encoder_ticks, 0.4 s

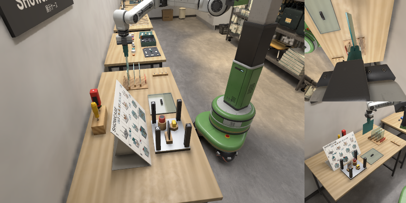R joints 60 95 -100 96 94 -79 -35, 872 -200 336, 0 0 -100, 94 -34 0, 2. Torso joints 594. Base. Camera 1187 867 768, -33 -73 -60, -90 44 -4
2728,3129,905,3137,3115,1146,1653,2,594,0,0,2048

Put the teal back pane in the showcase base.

2644,3136,907,3201,3112,1151,1799,0,594,0,0,2048
